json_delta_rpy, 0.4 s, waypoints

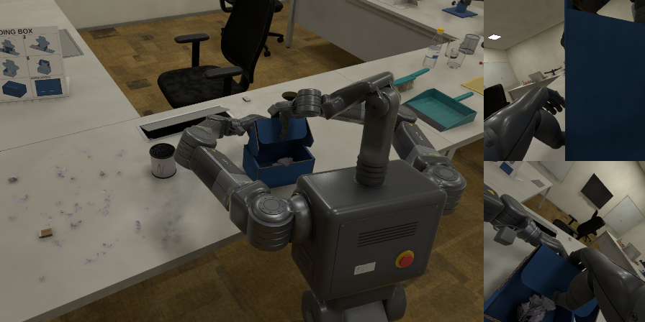R 555 -1 190, 17 1 -98, 98 3 17, 49, tips 15 15 124, 21 79 125, 4 79 126, -13 79 122, -27 80 109. L 653 -2 89, -7 -63 -77, -47 70 -54, 47, tips 15 -16 124, 21 -78 125, 4 -78 125, -12 -78 122, -28 -81 109. Base. Camera -522 505 963, 74 -27 -61, -29 -95 6

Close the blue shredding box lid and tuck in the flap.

{"right": {"position": {"x": -14.0, "y": -1.0, "z": -27.1}, "rotation": {"roll": 0.2, "pitch": -11.1, "yaw": 0.0}, "grip": 0.46, "thumb": {"thumb_x": 0.0, "thumb_y": 4.5, "thumb_z": 0.0}, "index": {"index_x": 0.0, "index_y": -2.8, "index_z": 0.0}, "middle": {"middle_x": 0.1, "middle_y": -1.8, "middle_z": -0.1}, "ring": {"ring_x": 0.1, "ring_y": -0.2, "ring_z": -0.5}, "little": {"little_x": 0.0, "little_y": -4.0, "little_z": 0.0}}, "left": {"position": {"x": 0.3, "y": 0.2, "z": 0.3}, "thumb": {"thumb_x": 0.1, "thumb_y": -0.1, "thumb_z": 0.0}, "middle": {"middle_x": 0.0, "middle_y": 0.2, "middle_z": 0.0}, "ring": {"ring_x": 0.0, "ring_y": -0.2, "ring_z": 0.0}, "little": {"little_x": 0.1, "little_y": -0.2, "little_z": 0.0}}, "base": {"forward": -0.1, "left": 0.2, "turn_left": 0.0}}
